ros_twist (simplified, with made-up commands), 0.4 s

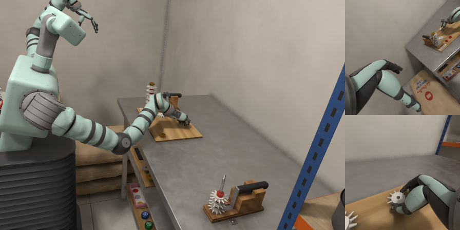R 745 -41 25, 51 42 -75, 63 -77 0, 20, tips 13 16 105, 14 62 105, 5 37 62. L 330 454 374, 0 0 -100, -100 0 0, 81, tips 13 10 103, 18 -89 104, 3 -89 105. Base. Camera 175 -1086 619, 39 82 -43, 92 -38 11

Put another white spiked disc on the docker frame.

right_twist: {linear: {x: 0.001, y: 0.000, z: 0.001}, angular: {x: 0.00, y: 0.00, z: 0.00}}
right_gripper: {position: 0.002}
right_thumb: {thumb_x: 0.001, thumb_y: 0.022, thumb_z: -0.005}
right_index: {index_x: 0.001, index_y: -0.025, index_z: -0.004}
right_middle: {middle_x: 0.000, middle_y: 0.000, middle_z: -0.007}
left_twist: {linear: {x: 0.000, y: 0.000, z: 0.000}, angular: {x: 0.00, y: 0.00, z: 0.00}}
left_gripper: {position: 0.081}
left_thumb: {thumb_x: 0.000, thumb_y: 0.000, thumb_z: 0.000}
left_index: {index_x: 0.000, index_y: 0.000, index_z: 0.000}
left_middle: {middle_x: 0.000, middle_y: 0.000, middle_z: 0.000}
cmd_vel: {linear: {x: 0.000, y: 0.000}, angular: {z: 0.000}}
